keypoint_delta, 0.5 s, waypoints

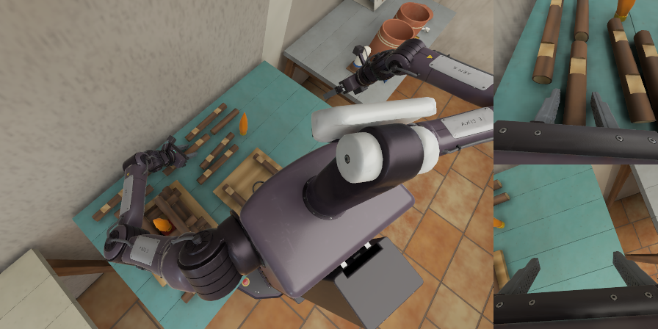R 394 699 623, -28 90 33, 82 4 57, 110. L -206 943 462, 50 66 56, 75 0 -66, 46. Base. Camera 964, 5 92 39, 100 -5 0

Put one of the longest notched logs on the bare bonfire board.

R500500500499500500499500500 L499502501468499529537499469 B500500500
